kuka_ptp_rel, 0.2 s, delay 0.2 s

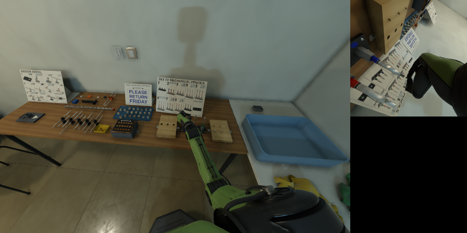R joints 14 8 83 -14 -79, 676 -272 168, 76 -64 -12, 64 77 -4, 0, tips 15 39 106, 19 52 109, 7 45 63, -10 44 56. Torso joints 760. Base. Head -17 45. Camera 128 -24 737, 67 -20 -71, -29 -96 0

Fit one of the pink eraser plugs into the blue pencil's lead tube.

PTP_REL {A1 0.05, A2 -0.12, A3 -0.26, A4 0.34, A5 -0.24}
